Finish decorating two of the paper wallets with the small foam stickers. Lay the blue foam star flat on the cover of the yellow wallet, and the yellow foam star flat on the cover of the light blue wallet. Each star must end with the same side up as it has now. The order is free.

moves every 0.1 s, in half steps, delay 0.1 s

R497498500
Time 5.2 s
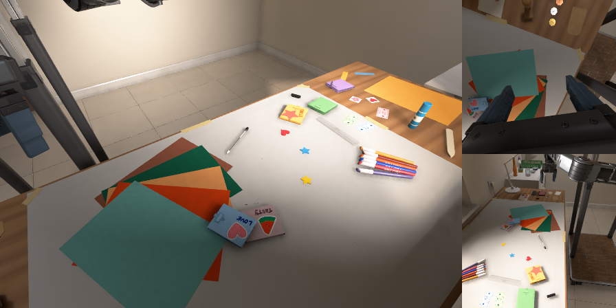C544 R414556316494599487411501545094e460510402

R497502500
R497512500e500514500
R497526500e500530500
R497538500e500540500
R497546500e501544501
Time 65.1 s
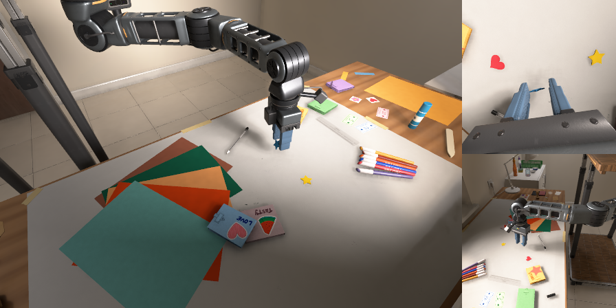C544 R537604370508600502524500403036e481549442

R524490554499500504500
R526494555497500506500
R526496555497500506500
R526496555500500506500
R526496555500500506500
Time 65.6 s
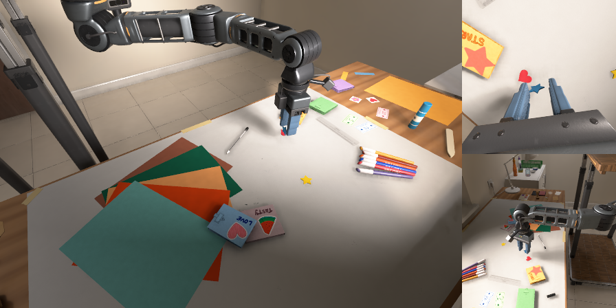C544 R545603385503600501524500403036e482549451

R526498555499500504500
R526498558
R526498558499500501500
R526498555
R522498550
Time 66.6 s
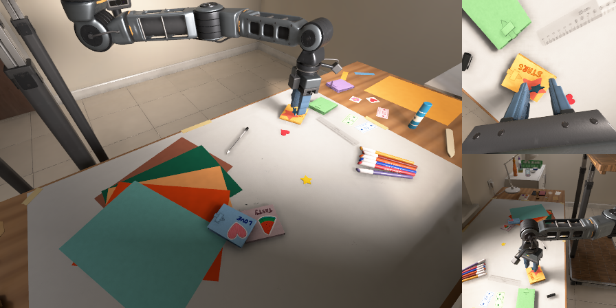C544 R557604410500600500524500403036e483550461

R502496507
hold
R499496501
hold
hold
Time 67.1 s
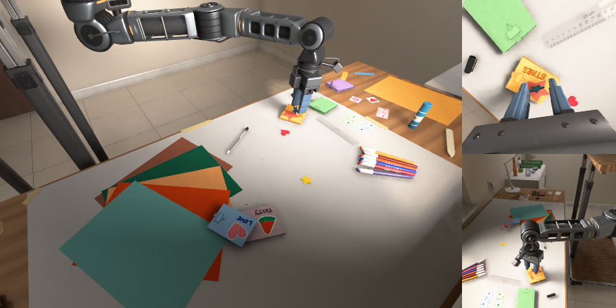C544 R558604411500600500524500403036e483550462

hold
hold
hold
R497498500
R496502499
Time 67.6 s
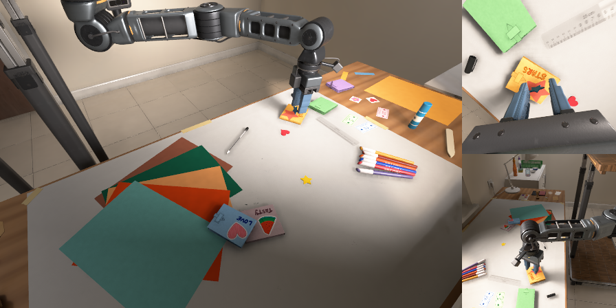C544 R558604411500600500524500403036e483550462

R493504499
R493502499
R492502500
R489502498
R487500496
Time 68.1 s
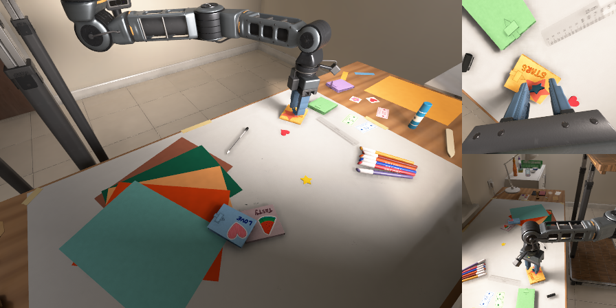C544 R556606410500600500524500403036e484551464

R487500496
R489502498
R489502498
hold
hold
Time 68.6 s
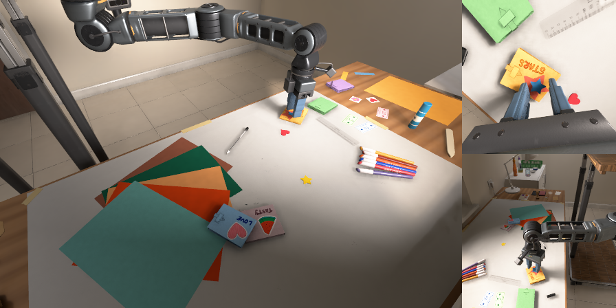C544 R554607410500600500524500403036e484552467

R497496500
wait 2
R497500500
R497502500
R497504500
R497504500500500500492
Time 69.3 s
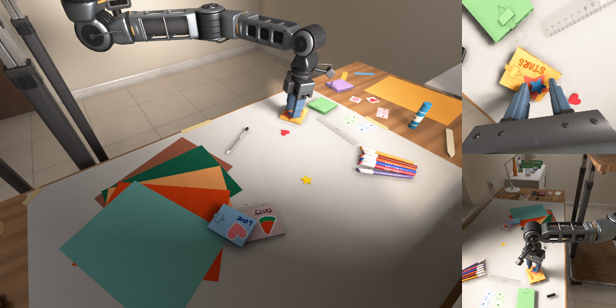C544 R553608410500600500524500403036e484552467

R497502503
R496498507500500500484
R495496509
R495496509500500500490
R496496510500500500490
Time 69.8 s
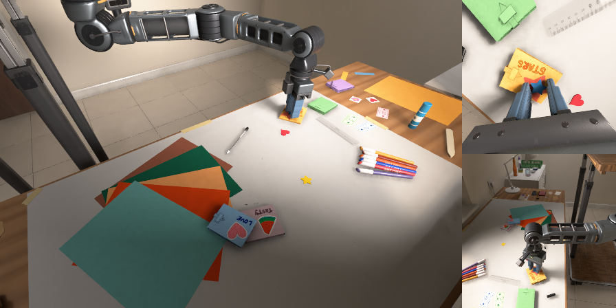C544 R553609411500600500524500403029e484553469

R496496510500500500490
R496496504500500500490
R497496500
hold
hold
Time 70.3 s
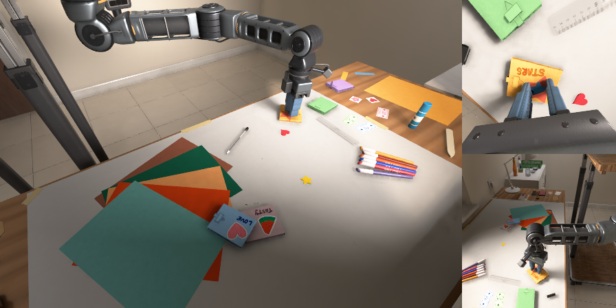C544 R553609412500600500524500403028e484553471

hold
hold
R499496499500500500510
R500496497500500500509
R498496496
R498496496
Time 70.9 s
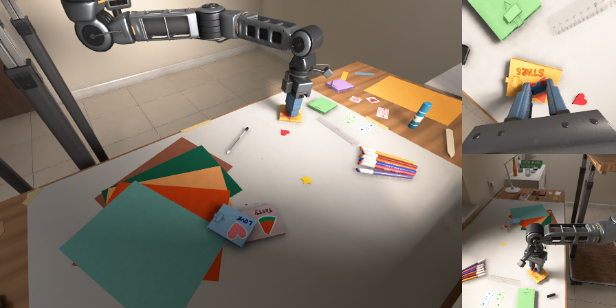C544 R553609412500600500524500403029e484553470

R498496496
hold
hold
R499496501
hold
hold
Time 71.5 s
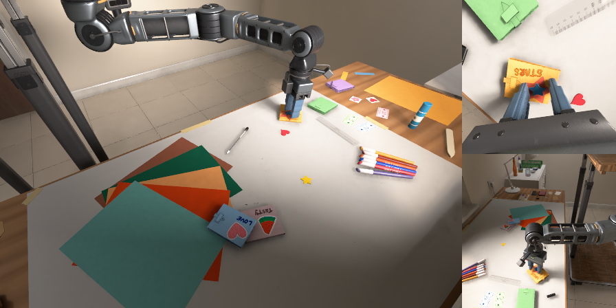C544 R553609411500600500524500403037e484553469

hold
R497494500500500500504
R497492500
R499488499
R500488500
R497488500
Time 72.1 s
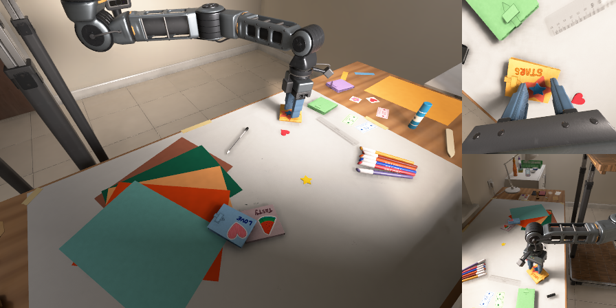C544 R553608411500600500524500403041e484552469

R497488500
hold
hold
R497494500
hold
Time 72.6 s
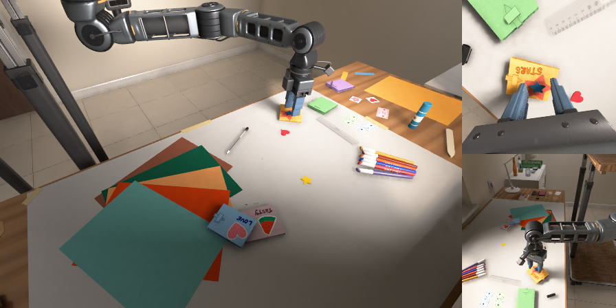C544 R553607411500600500524500403041e484551469

R499496501500500500471
R494496500
R490496502
R489498503
R490500502
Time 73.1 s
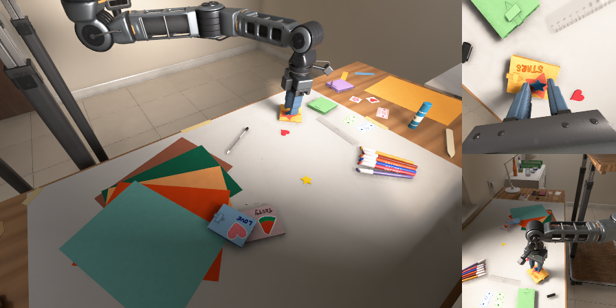C544 R551607412500600500524500403022e484551471

R494500500
R497502500
R497506500
R497506500
R499506501
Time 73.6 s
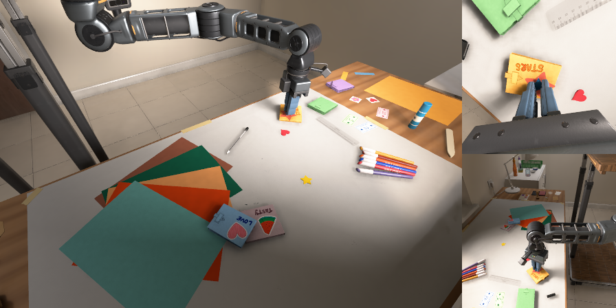C544 R551609412500600500524500403012e484552472

R499504501
R497504500
R497502500
hold
R499500501
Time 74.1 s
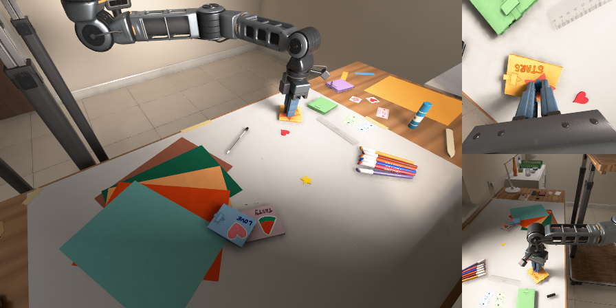C544 R551610412500600500524500403012e484553472

hold
hold
R499494499
R499486499501500499534
R497478500
R499472501
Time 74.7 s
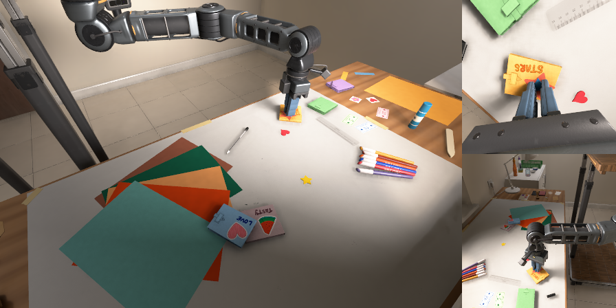C544 R551608412500600501524501403012e484552472

R499464501
R499460499
R499472499
hold
hold
